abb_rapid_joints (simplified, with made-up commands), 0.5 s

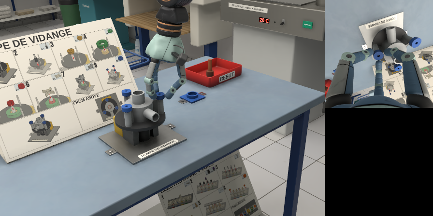R joints -23 22 104 8 38 -28, 454 230 130, 9 19 -98, 70 68 19, 30, tips 0 -23 147, 19 11 146, -19 11 146. Torso joints 274. Base. Camera -247 751 514, 72 -54 -44, -62 -78 -5
MoveAbsJ [-22.6,22.1,104.1,8.0,38.1,-28.4], v10, fine, tool0;
g_MoveTo 29.6;
Set_thumb [0.0,-23.4,147.2];
Set_index [19.5,11.3,146.5];
Set_middle [-19.5,11.2,146.4];
Set_torso [274.2];
Set_base [0.0,0.0,0.0];

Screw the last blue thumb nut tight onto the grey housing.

MoveAbsJ [-22.5,22.0,104.2,8.3,37.8,-93.7], v10, fine, tool0;
Set_thumb [0.0,-23.5,147.1];
Set_index [19.1,10.9,146.1];
Set_middle [-19.4,11.3,146.5];
